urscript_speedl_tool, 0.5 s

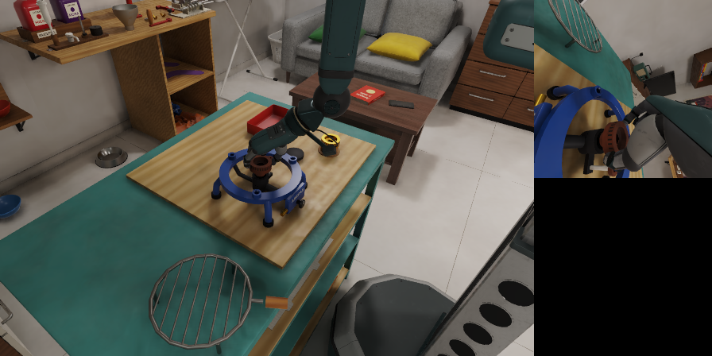R -7 494 639, -20 92 35, -95 -9 -31, 32, tips 15 14 125, 16 78 125, 6 43 67. Camera 605, 1 65 76, 100 -2 0

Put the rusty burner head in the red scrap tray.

speedl(in_tool([-0.151, -0.041, -0.013, 0.10, -0.02, 0.25]), a=5)
rq_move(210)
set_thumb([-0.002, -0.001, 0.000])
set_index([0.000, 0.000, 0.000])
set_middle([0.000, 0.002, -0.007])
